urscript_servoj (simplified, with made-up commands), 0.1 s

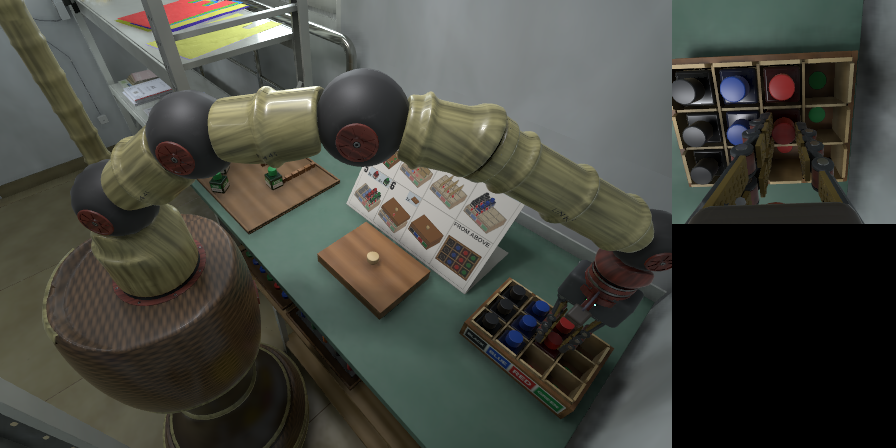R joints 30 53 16 47 0 64 -50, 723 -398 81, 0 0 -100, 34 -94 0, 26. Torso joints 263. Base. Camera 231 -543 715, 23 66 -72, 94 -35 -2
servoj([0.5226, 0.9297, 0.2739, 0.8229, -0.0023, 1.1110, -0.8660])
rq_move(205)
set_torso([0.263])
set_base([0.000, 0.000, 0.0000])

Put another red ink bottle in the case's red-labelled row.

servoj([0.5226, 0.9307, 0.2734, 0.8221, -0.0021, 1.1113, -0.8662])
rq_move(182)
